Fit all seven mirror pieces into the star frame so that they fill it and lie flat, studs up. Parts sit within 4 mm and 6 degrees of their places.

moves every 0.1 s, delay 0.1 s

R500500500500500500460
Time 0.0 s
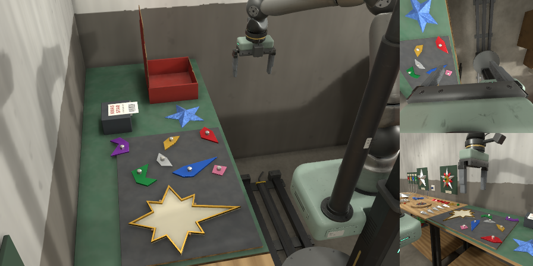C540 R544676535500600500598500518110e616591486

R497503500500501500460
R492508499500502500460
R483517498500505500460
R473526497500510500460
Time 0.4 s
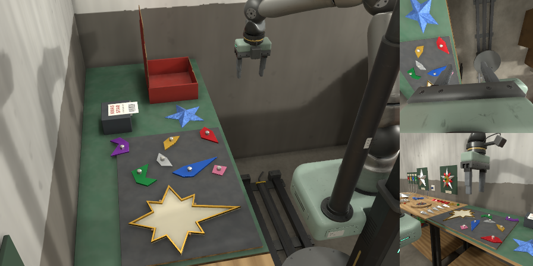C540 R541679535500600500599500515054e615592488

R468533497500513500500
R467535497500515500500
R466536496500517500500
R467538496500518500500
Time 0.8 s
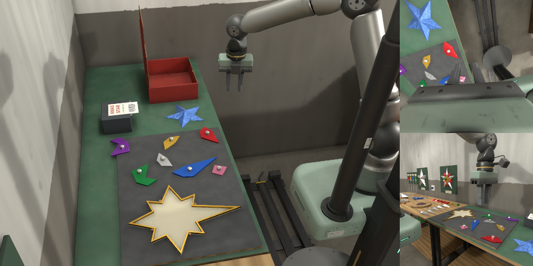C540 R527693533501600500600499494028e605598498

R469539497501517501500
R471540497501517501500
R474541497500516501500
R478540498500513501500
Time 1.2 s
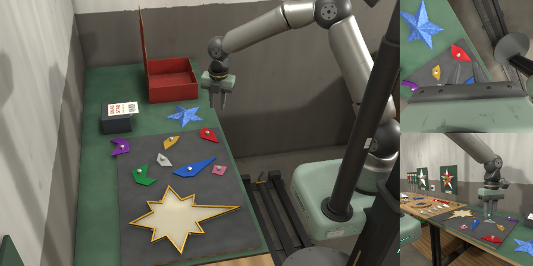C540 R512713532500600500594500465028e586610505

R484535499500510500500
R490528499500507500500e485516507
R495521499e492511506
R497513499e495507503
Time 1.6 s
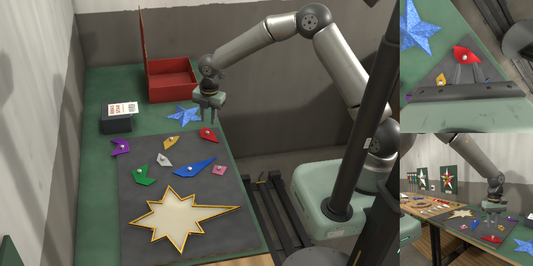C540 R508726531500600499589499455028e580617508

R498508500e497504502
R500505501e498502501
R501503501e499501501
hold
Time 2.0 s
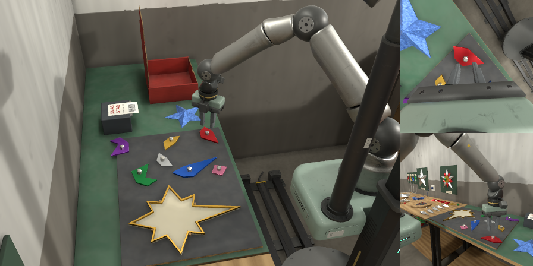C540 R507729531500600500589500455028e578619509

R500500500
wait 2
R500504501501501500500
R500511503
R500516503
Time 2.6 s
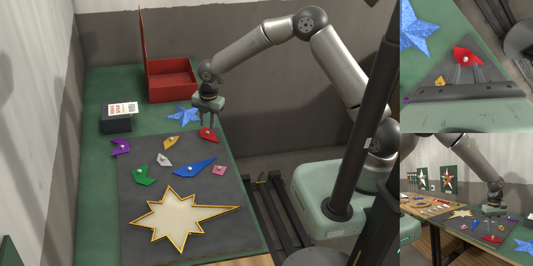C540 R507730531500600500589500455028e577619509

R500517502
R500516500
R500513500
R500508500
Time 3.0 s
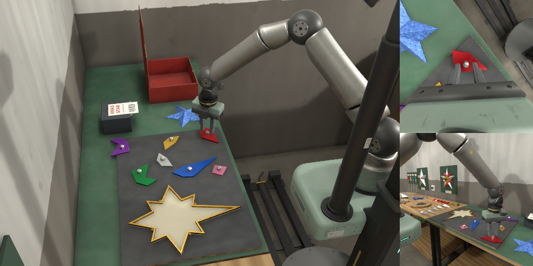C540 R507737532500600500589500454028e575623511

R500505500
R500503500
hold
hold
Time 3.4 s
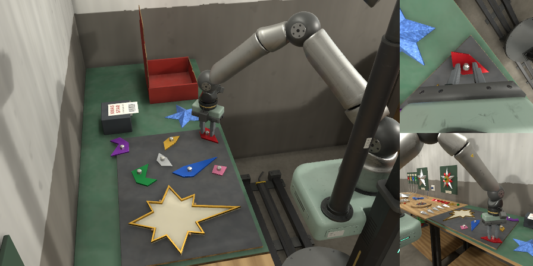C540 R507740532500600500589500454028e574624511

R500500500500500500472
hold
hold
hold
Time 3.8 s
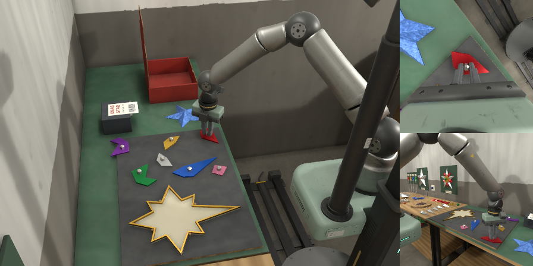C540 R507740532500600500589500454014e574624511

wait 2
R500491500
R499482499500498500500
R496474491500488500500
R493472482500477500500e509489496
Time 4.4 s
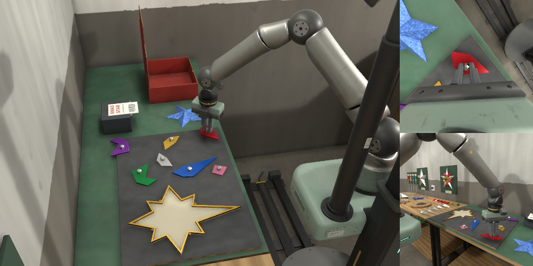C540 R507735532500600501591500458014e575622510

R490478473500470500500
R488488470500468500500
R487496469500467499500
R488499470500467499500
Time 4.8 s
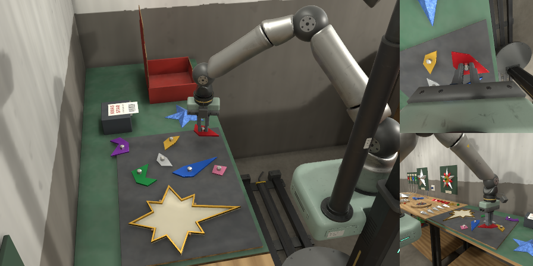C540 R502727520500600501600500503014e577618508

R489500472499467500500
R489500473499467500500
R489500474500468500500e494507502
R489500474500467500500
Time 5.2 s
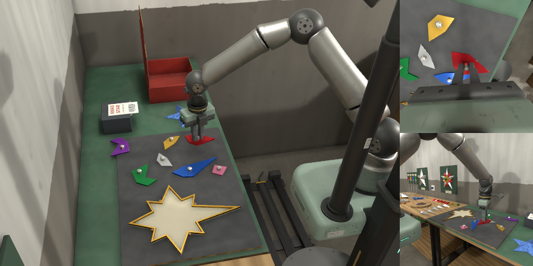C540 R497726507500600500585500552014e574620507

R491500476500467500500
R490500476500467500500
R490500475500467500500
R490500476500467500500
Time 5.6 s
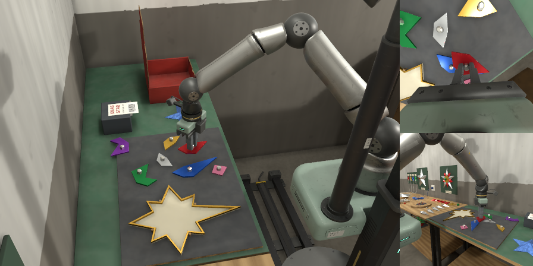C540 R492727496500600500549500587014e571623507

R490500477500467500500e491511502
R491500477500467500500
R491500477500467500500
R491500476500467500500
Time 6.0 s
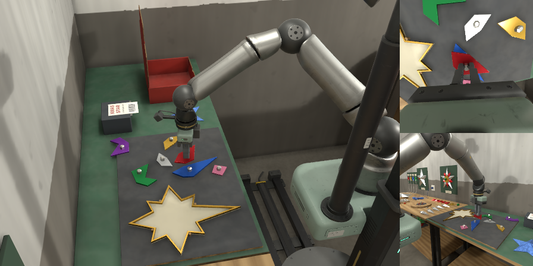C540 R488726486500600500499500600014e567628507

R490501476500467500500
R490500477500467500500
R490500476500467500500e488514497
R491500476500467500500
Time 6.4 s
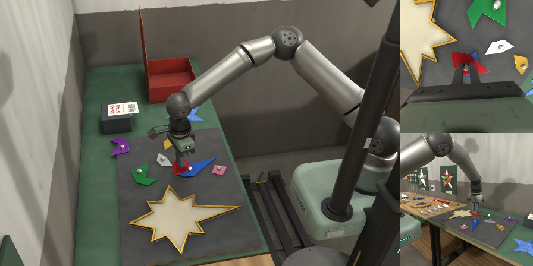C540 R483727475500600500450500586014e562632505

R490500476500467500500
R490500475500467500500
R490501475500467500500
R489500474500467500500
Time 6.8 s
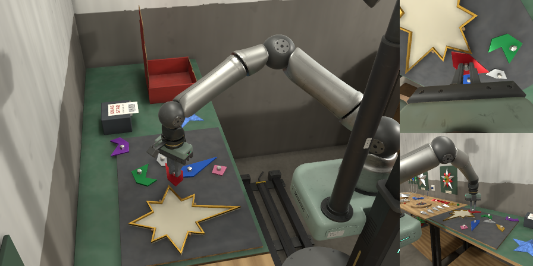C540 R479727464500600500413500550014e556638502

R489500473500467500500e486515490
R489500472500467500500e486516489
R488500472500467500500
R488500469500467500500
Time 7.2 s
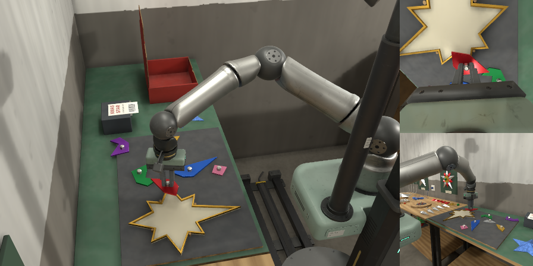C540 R474727452500600500400500501014e550644497

R487502467500467500500
R486504466500468501500
R486509466500476501500
R488514470500485500500
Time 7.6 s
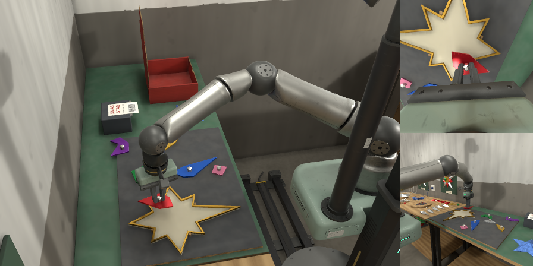C540 R468728437500600500411500454014e543651487

R492517481500492500500e490519484
R497516492
R499511499
R500507499
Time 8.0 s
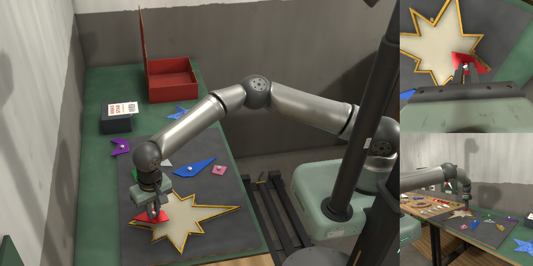C540 R465735430500600501417500445014e539658479

R500505500
R500503500
hold
hold
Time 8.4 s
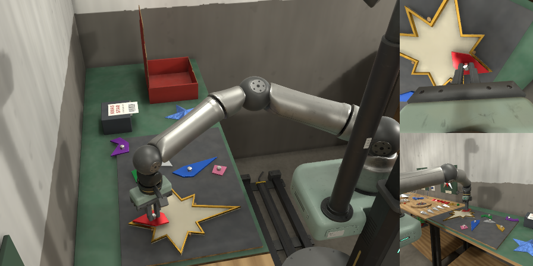C540 R465737430500600500416500445014e538659479

R501502500
R501503500
R501504501
R500504500
R500504500499500500500
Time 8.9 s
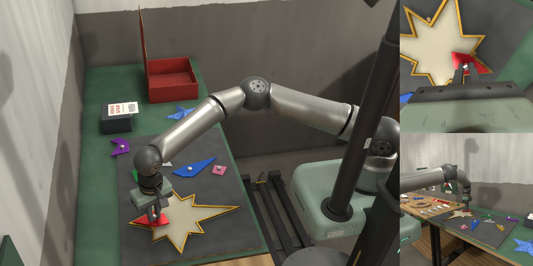C540 R465738430500600500416500445014e538659480

R500503500
hold
R500501500
hold
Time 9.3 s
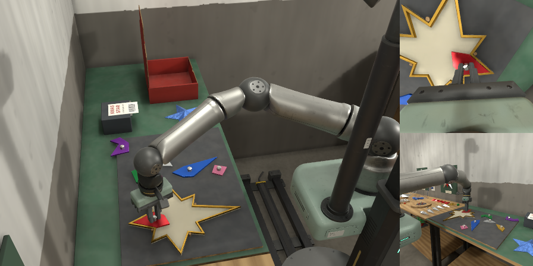C540 R465739430500600500417500445014e538660480

hold
R500501500500500500515
hold
hold
hold
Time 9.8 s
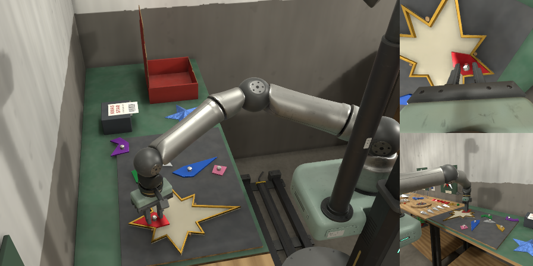C540 R465739430500600500417500445029e538660480

R500495500
R500487500
R497479508
R492472522500499500500
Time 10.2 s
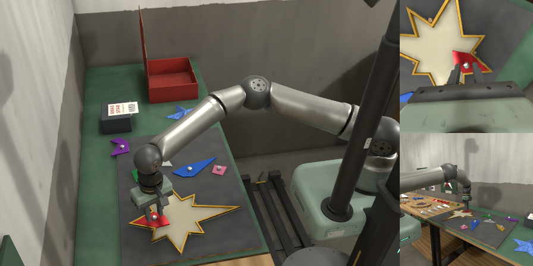C540 R465736430500600500417500445029e539659480

R488474535500498500500
R485485544500497499500
R483495549500497500500e502509515
R483499551500498500500
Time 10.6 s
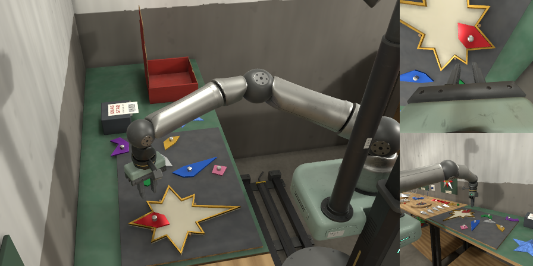C540 R459727447501600500418500442029e541656484

R483501551500498500500
R483501549500497500500
R485502544
R487504535501499500500
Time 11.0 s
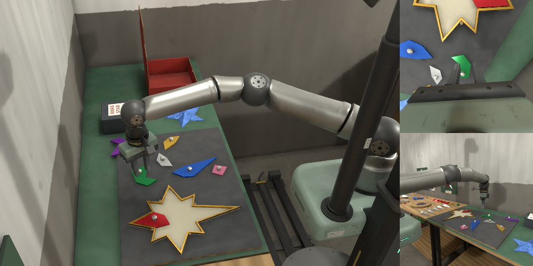C540 R452727470501600499421500439029e540661488

R491505525
R494505516
R497504510
R498504504
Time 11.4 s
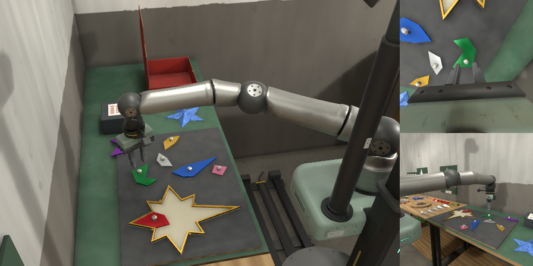C540 R449729480501600500421500439029e538667485

R499502502
hold
hold
R500507500500499501500
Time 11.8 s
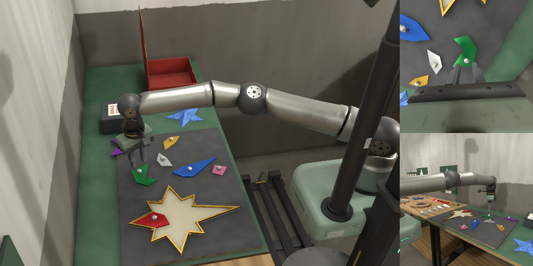C540 R448730480501600500421500439029e538668485

R499513500
R500517501
R500518500
R500515500
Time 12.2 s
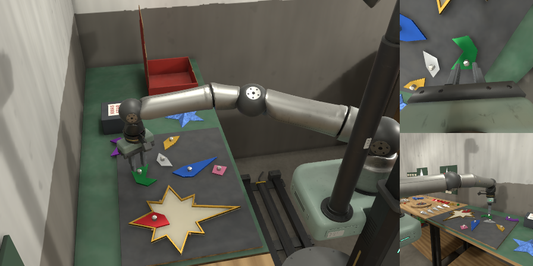C540 R448736480500600500422500438029e538669486

R500510499
R500506500
R500505501
hold
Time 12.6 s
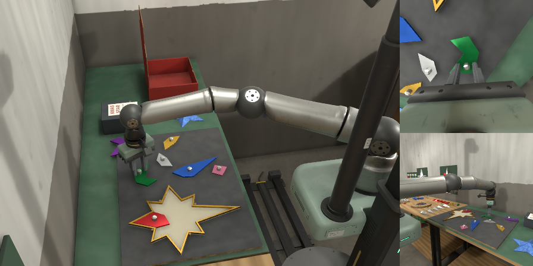C540 R448740481500600500422500438029e538672486

hold
R500500500500500500471
hold
hold
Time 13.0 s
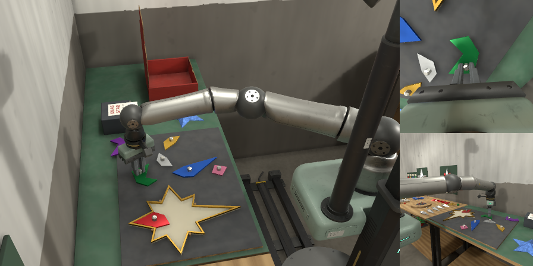C540 R448740481500600500422500438014e538672486

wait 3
R500492499
R500484498500501500500e500494500
R504475492500510500500e504486506
R509471485500520500500
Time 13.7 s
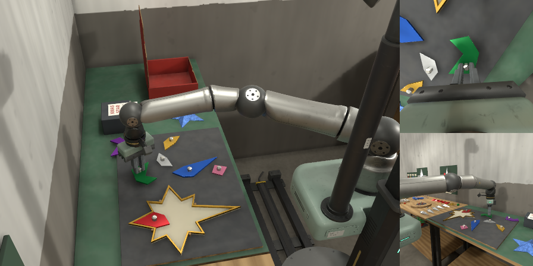C540 R448737480500600500421500438014e538671486

R513476478500526500500
R516487472500530499500
R517494471499531499500
R516497473499531500500
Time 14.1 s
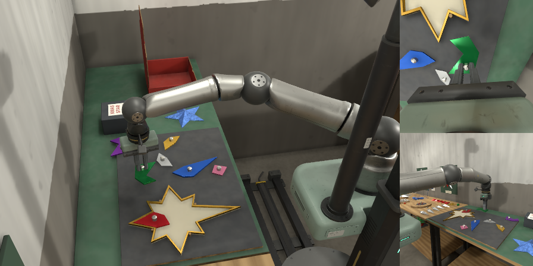C540 R453727471500600500404500472014e541660490

R515500474500531500500
R514500474500531500500e503489499
R513500475500532500500
R513500477499532499500
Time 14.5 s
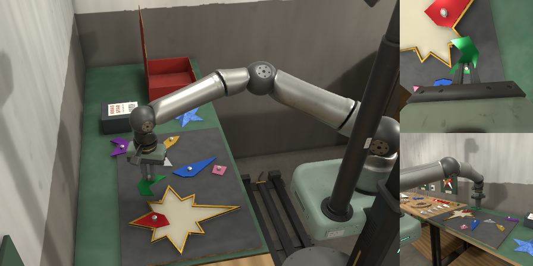C540 R460727459500600500402499519014e544653491

R514499476499531499500
R514499476500531500500
R513500475500532500500
R513500476500532500500e502489491
